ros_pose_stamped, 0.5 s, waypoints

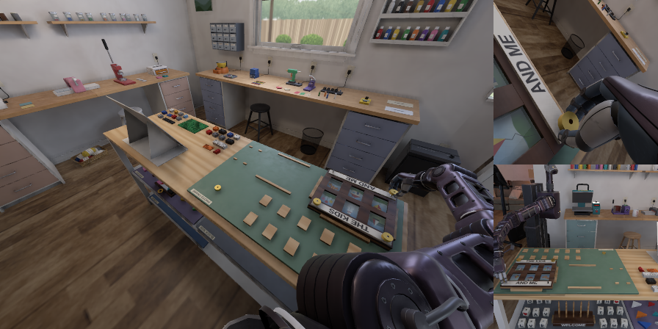R 71 -765 68, 0 0 -100, 58 -82 0, 21, tips 14 21 105, 21 55 105, 5 53 106, -9 35 47, -18 35 43. Base. Camera 114 -58 567, 59 -48 -65, -63 -77 0
pose: {position: {x: 0.0714, y: -0.7651, z: 0.0676}, orientation: {x: 0.953, y: 0.303, z: 0.000, w: 0.001}}
gripper: {position: 0.0207}
thumb: {thumb_x: 0.0143, thumb_y: 0.0209, thumb_z: 0.1047}
index: {index_x: 0.0206, index_y: 0.0551, index_z: 0.1054}
middle: {middle_x: 0.0051, middle_y: 0.0535, middle_z: 0.1059}
ring: {ring_x: -0.0088, ring_y: 0.0352, ring_z: 0.0469}
little: {little_x: -0.0183, little_y: 0.0346, little_z: 0.0427}
base: {forward: 0.0000, left: 0.0000, turn_left: 0.000}

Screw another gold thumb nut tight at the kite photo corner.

pose: {position: {x: 0.0717, y: -0.7651, z: 0.0637}, orientation: {x: 0.953, y: 0.303, z: 0.000, w: 0.001}}
gripper: {position: 0.0059}
thumb: {thumb_x: 0.0133, thumb_y: 0.0339, thumb_z: 0.1007}
index: {index_x: 0.0189, index_y: 0.0492, index_z: 0.1036}
middle: {middle_x: 0.0049, middle_y: 0.0467, middle_z: 0.1035}
ring: {ring_x: -0.0091, ring_y: 0.0354, ring_z: 0.0467}
little: {little_x: -0.0179, little_y: 0.0346, little_z: 0.0426}
base: {forward: -0.0001, left: 0.0001, turn_left: -0.001}
